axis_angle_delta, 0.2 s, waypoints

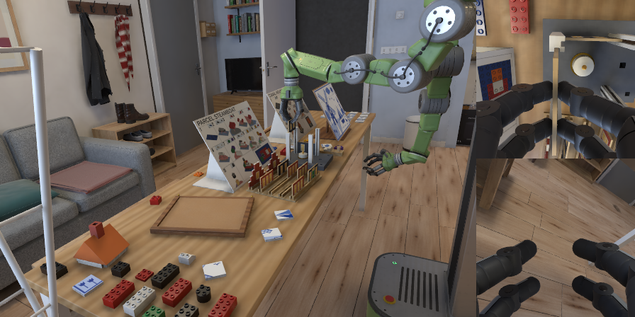R 322 -364 636, 88 -22 -42, 5 -84 55, 29, tips 18 -23 147, 18 22 147, -18 22 147, -18 -22 147. L 603 -2 951, 0 0 -100, -100 1 0, 0, tips 19 6 146, 18 -8 146, -18 -7 146, -18 7 146. Base. Camera 130 1302 1278, 47 -81 -34, -87 -48 -7

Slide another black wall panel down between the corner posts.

right position: -0.1 0.0 0.1; rotation: -0.82 -0.09 0.56 0.5; gripper: 3.0; thumb: 0.0 0.0 0.0; index: 0.0 0.0 0.0; middle: 0.0 0.0 0.0; ring: 0.0 0.0 0.0
left position: 0.0 0.0 -3.8; rotation: 0.39 0.47 -0.79 0.7; gripper: 0.0; thumb: 0.0 -1.6 -0.8; index: 0.0 2.3 -1.3; middle: 0.0 2.3 -1.2; ring: 0.0 -2.3 -1.3
base: 0.0 0.0 0.0
